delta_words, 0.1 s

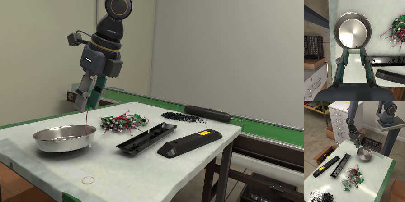R -141 129 524, -30 94 17, 48 0 87, 31. Camera 261, 2 21 98, 100 -8 0

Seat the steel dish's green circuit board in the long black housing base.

R right 3 up 2 tipaway 0 close 30
